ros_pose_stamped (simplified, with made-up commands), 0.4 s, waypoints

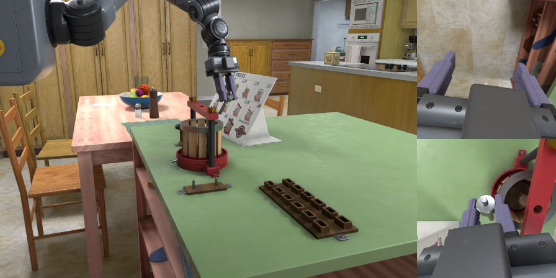R 48 -654 207, -31 -14 -94, -41 91 0, 27. L 387 63 298, 0 0 -100, 0 -100 0, 94. Base. Camera -1043 -419 380, 95 -15 -27, -16 -99 0
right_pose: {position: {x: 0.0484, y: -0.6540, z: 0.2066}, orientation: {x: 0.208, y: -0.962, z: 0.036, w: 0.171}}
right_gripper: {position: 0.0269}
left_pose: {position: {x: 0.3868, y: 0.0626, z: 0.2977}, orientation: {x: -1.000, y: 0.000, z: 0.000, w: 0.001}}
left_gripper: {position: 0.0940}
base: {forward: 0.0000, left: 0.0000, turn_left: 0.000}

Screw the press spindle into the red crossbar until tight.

right_pose: {position: {x: 0.0476, y: -0.6016, z: 0.2683}, orientation: {x: 0.124, y: -0.919, z: 0.045, w: 0.372}}
right_gripper: {position: 0.0003}
left_pose: {position: {x: 0.3868, y: 0.0625, z: 0.2980}, orientation: {x: -1.000, y: 0.000, z: 0.000, w: 0.000}}
base: {forward: -0.0002, left: 0.0000, turn_left: 0.000}
